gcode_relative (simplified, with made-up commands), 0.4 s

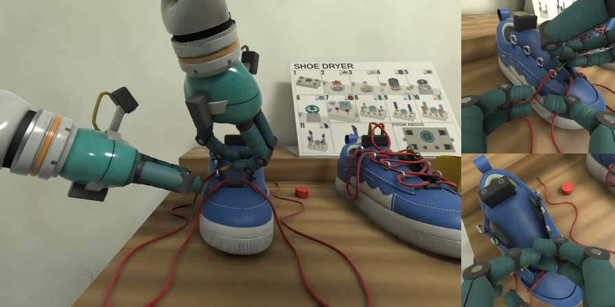R 477 -13 94, 56 -21 -80, -49 -86 -12, 0, tips 0 -6 130, 12 3 131, -12 5 131. L 465 56 67, 58 -70 -42, -74 -67 8, 12, tips 0 15 130, 12 -14 131, -12 -14 130. Base. Head 0 10. Camera 188 0 159, 98 0 -17, 0 -100 0

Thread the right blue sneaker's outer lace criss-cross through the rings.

T1 G91 G1 X-1.1 Y-4.4 Z0.1
T2 G91 G1 X0.0 Y0.0 Z0.0 A0.0 B0.0 C0.0 S12.2
